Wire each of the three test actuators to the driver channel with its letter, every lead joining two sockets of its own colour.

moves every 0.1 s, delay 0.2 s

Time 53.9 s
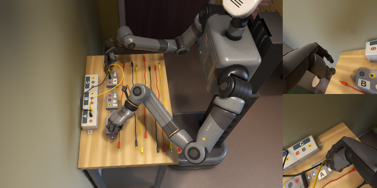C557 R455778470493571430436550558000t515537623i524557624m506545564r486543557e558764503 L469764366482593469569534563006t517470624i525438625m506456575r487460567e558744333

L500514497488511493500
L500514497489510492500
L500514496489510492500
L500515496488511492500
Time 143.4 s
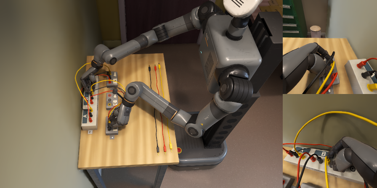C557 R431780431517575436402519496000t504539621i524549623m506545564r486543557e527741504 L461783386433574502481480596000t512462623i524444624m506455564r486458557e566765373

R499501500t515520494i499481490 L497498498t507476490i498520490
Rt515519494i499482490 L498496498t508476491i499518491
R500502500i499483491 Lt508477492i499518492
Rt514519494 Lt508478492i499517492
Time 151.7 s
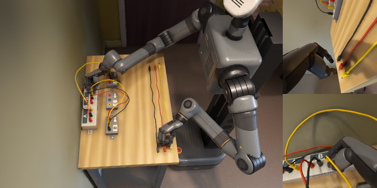C557 R432780431491575435409520535000t508536622i524552624m506545564r486543556e535750502 L530786357496571429596522516007t517470624i525437625m506456575r487459567e610743325

R500495500
Rt511522493i498481491
hold
hold
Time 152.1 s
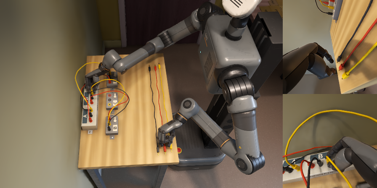C557 R432780431491575435409520536000t508536622i524552624m506545564r486543556e535750503 L530786357496571429596521516007t517470624i525437625m506456575r487459567e610743325

R500503500
R500508500
R500509500
Rt511521493
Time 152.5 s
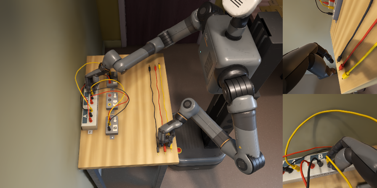C557 R432780431490575434408519535000t508536623i524552624m506545564r486543556e536751502 L530785357496571429596522516007t517470624i525437625m506456575r487459567e610743325

Rt510515495i499488494m500500502r500499503
Rt509504499i500500499m500499507r500497506
Rt508496500i501509500m500500508r500499507
Rt508495501i501510501r500499508
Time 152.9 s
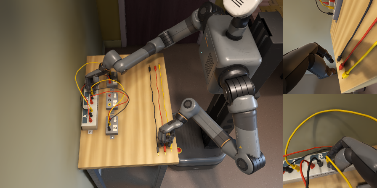C557 R432780431490575434408519535000t509535623i524553624m506544566r487542559e536751502 L531785358496571429596522516007t517470624i525437625m506456575r487459567e610743325

Rt508496501i501510501m500500506
Ri500505501
Rt505500500i500501500
R501501500
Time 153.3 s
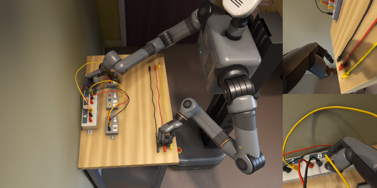C557 R432782431490575435408519535009t516528624i525563625m506544574r487541566e536751502 L530786357496571429596522516007t517470624i525437625m506456575r487459567e610743325

R500498501t502502499
R501493503t501503500i500499500
R504483505502500500500t500503499e498496509
R508474506504500500500t499504499
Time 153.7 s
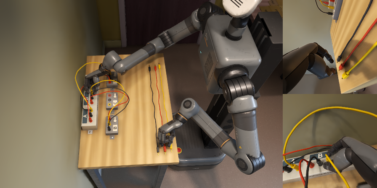C557 R432780431491575435408519535009t519528624i525563625m506544575r487541567e536751502 L530786357496571429596522516007t517470624i525437625m506456575r487459567e610743325

R512465506507499500500
R517458505510498500500t498500500
R521454502514497500500
R525454501517496499500t498499501e484482507
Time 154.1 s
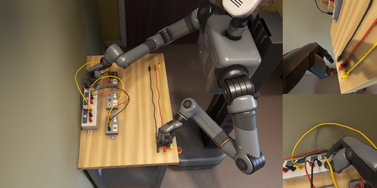C557 R436768434490580441408516536005t519532623i525562625m506544575r487541567e535749506 L530785357496571429596522516007t517470624i525437625m506456575r487459567e610743325

R528461505518496499500
R531469510518497499500
R535480515517497499500
R537490520517496500500
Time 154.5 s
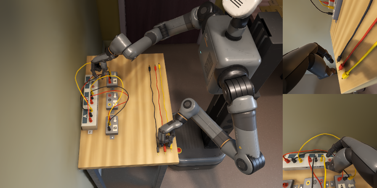C557 R449749437492593464406506535006t517530624i525562625m506544575r487541567e529741510 L530786357496571429596522516007t517470624i525437625m506456575r487459567e610743325

R537501526518496500500
R535510531518497499500e512496526
R530517534518497499500
R526521536518497499500
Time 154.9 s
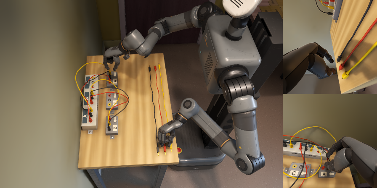C557 R463747448492599486405497531006t517530624i525562625m506544575r487541567e531741516 L530786357496571429596522516007t517470624i525437625m506456575r487459567e610743325

R524524537518497499500
R524525535518496499500
R527525531518497499500
R532525526517497499500
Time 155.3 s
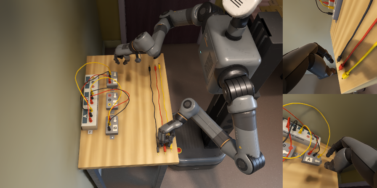C557 R476758466492598515403489523006t516530624i525562625m506544575r487541567e541739532 L530786357496571429596522516007t517470624i525437625m506456575r487459567e610743325

R538524519517497499500e516496516
R540522513517497500500e512498510
R534518509514498500500e508501505
R528515506511499499500
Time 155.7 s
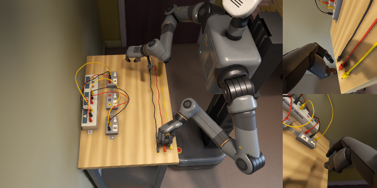C557 R489767476491592537403484516006t516531624i525562625m506544575r487541567e547737538 L530785357496571429596522516007t517470624i525437625m506456575r487459567e610743325

R524513504509498499500e513513498
R526514504509498500500e536533490 L500500500
R535520507513498500500e551539487
R541524508515498500500e550529489
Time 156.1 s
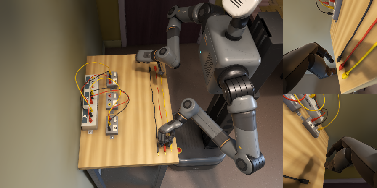C557 R503774480489584553402481509006t516531624i525562625m506544575r487541567e557744538 L530786357496571429596521516007t517470624i525437625m506456575r487459567e610743325

R537524506513498500500e543519492
R529522504510498500500e536513493
R520517502507499500500e528509493
R512511500504500500500e520506494
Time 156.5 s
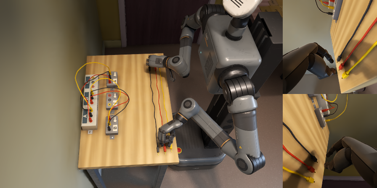C557 R519783483486572568402479502006t516531624i525562625m506544575r487541567e576754535 L530786357496571429596522516007t517470624i525437625m506456575r487459567e610743325

R505505500e510503497
hold
hold
R500506500t500501500i500499500 L500506500t500498500
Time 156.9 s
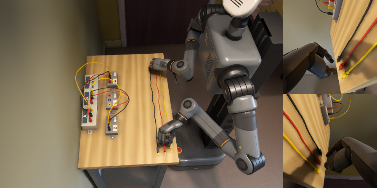C557 R522786483486570570402479501006t516531624i525562625m506544575r487541567e582755534 L530786357496571429596522516007t517470624i525437625m506456575r487459567e610743325

R501511500e510503496 L500512500500501500500t500497499i500502500
R501515500e516505494 L501515500t500492498i499506498m500500499r500500499
R500515501e517505493 L501515499t500498500i500501500m500500501r500501500
R500513500e514503493 L500513499t501494499i500504499m500500499r500500499
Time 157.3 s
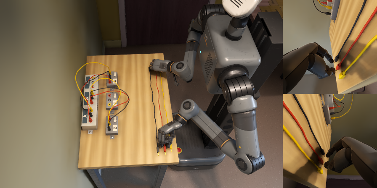C557 R522790483486570570402479501005t517531624i525561625m506544575r487541567e585757532 L530790357495571429596522515003t517467623i525439624m506456575r487459566e610743325

R500509500e510502495 L499509500t500503501i500498501m500500501r500500501
Lt500503501i500499501
R500502501t501500500 L500502500t500504501
Li500499501
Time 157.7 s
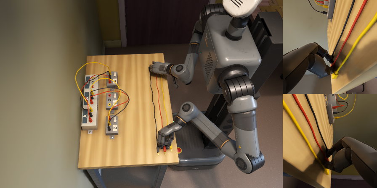C557 R523794483486570570402479501004t516532624i525561625m506544575r487541567e590758530 L530794357495571429596522515001t516466623i525440625m506456575r487460567e610744326

Rt501505500i499494500 Lt501496499i500504499m500500499r500500499
Lt502490497i499509497m500500497r500500497
Rt501506500i499494500 Lt502485495i499513494
R500502501500501499500t501502499i500496498 Lt502487496m500500497r500500497
Rt501507498i499491497m500500498r500500499 Li499513495m500500497r500500497
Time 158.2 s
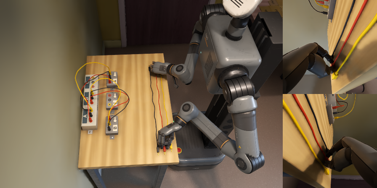C557 R522794483486570570402479501000t516535624i525559626m506544575r487541567e590758530 L530794357495571429596522515000t516463623i525441625m506456573r487459565e610744326

Rt502512496i499486494m500500497r500500497 Lm500500497r500500497
Rt502514495i498482493 Lm500500497r500500497
Rm500500497r500500497 Lm500500497r500500497
Rm500500497r500500497
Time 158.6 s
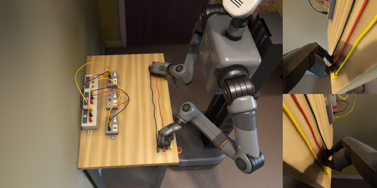C557 R522794483486570570402479502000t515537623i525559625m506544573r487541564e590758530 L530794357495571429596522515000t515462622i525441624m506456569r487459561e610744326

Rt504512496m500500497 Lm500500497r500499497
Rm500500497r500500497
Rm500500497r500500497 Lm500500497
Lr500499499
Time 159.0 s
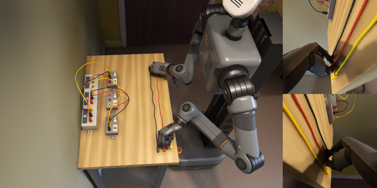C557 R522794483486570570402479502000t515538623i525559625m506544570r487541561e590758530 L530794357495571429596522515000t515462623i525441624m506456567r487459558e610744326

R501499501t504513496i498482493m500500497r500501497 L498499500t504488496i499514495m500499498
R501496500498500499500e507499500 L494495501502500500500
R497489499496500500500t505512496i499484494m500500497e511501497 L486488502504500501500t504490497i499512496r500499499
R493482497494500500500t504508498i499490497r500501499e512503493 L477481504506500502500t503495499i499508498
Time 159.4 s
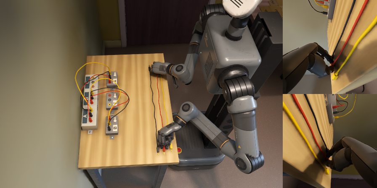C557 R522793483487571569402480502000t514537623i524557625m506544566r487542558e591758530 L529793358495572430596522515000t515463623i525442624m506455564r486458557e610744326

R486476495493500500500t504507498i499492497m500501498e510506487 L469476508508500502500t503496499i499506498
R479472493491500500500e500508485 L463472511509500503500
R472469492490501500500m500501500e493512479 L461469513510499504500r500500501
R467467491489501500500e488515471 L463467515511499504500
